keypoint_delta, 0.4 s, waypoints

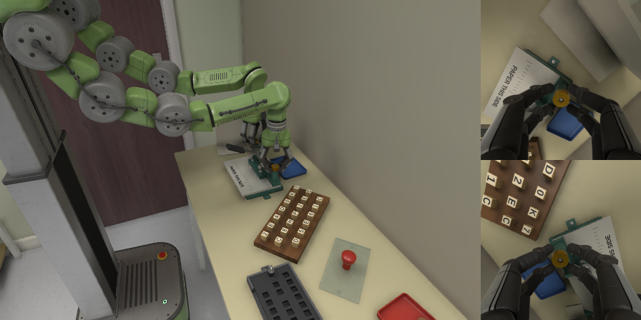R 92 614 852, 0 100 0, -100 0 5, 20, tips 18 -18 147, 18 18 147, -18 17 147, -18 -18 147. L 30 613 1027, 0 100 0, 59 0 81, 20, tips 18 18 147, 18 -18 147, -18 -18 147, -18 18 146. Base. Camera 1514, -2 57 82, 100 4 0

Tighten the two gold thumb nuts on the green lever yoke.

R500500500502499517498499483t500500500i500501500m500501500r500500500 L500500500487500511513500490t500501499i500499500m500499500r500500500 B500500500
